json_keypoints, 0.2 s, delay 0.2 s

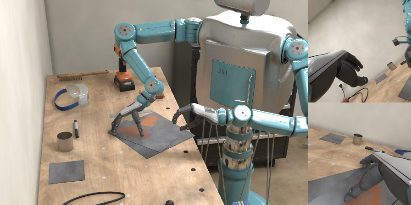R 491 -281 903, 37 23 -90, 49 -87 -2, 96, tips 15 -12 123, 21 106 124, 3 104 126. L 517 -17 1053, 48 -65 -59, -42 42 -80, 30, tips 15 -24 125, 21 -69 125, 4 -69 126. Camera 1736 732 1908, -72 -51 -47, -57 82 0
{"right": {"points": [446.5, -308.4, 1010.9, 462.8, -230.5, 904.0, 519.8, -331.5, 902.0], "thumb": [15.1, -12.4, 123.0], "index": [21.2, 105.7, 124.2], "middle": [3.2, 103.6, 126.2]}, "left": {"points": [459.2, 61.1, 1123.8, 506.3, -6.1, 1032.7, 527.4, -27.4, 1073.1], "thumb": [14.8, -23.9, 124.7], "index": [20.9, -69.2, 125.1], "middle": [4.4, -69.3, 125.6]}}

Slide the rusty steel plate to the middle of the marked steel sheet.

{"right": {"points": [451.6, -269.0, 1017.3, 467.5, -190.4, 910.8, 524.6, -291.3, 908.1], "thumb": [15.0, -12.0, 123.1], "index": [21.2, 105.6, 124.3], "middle": [3.2, 106.6, 125.2]}, "left": {"points": [459.3, 60.9, 1124.0, 506.3, -6.2, 1032.8, 527.5, -27.5, 1073.5], "thumb": [14.7, -23.6, 124.3], "index": [20.8, -69.3, 125.1], "middle": [4.5, -69.2, 125.6]}}
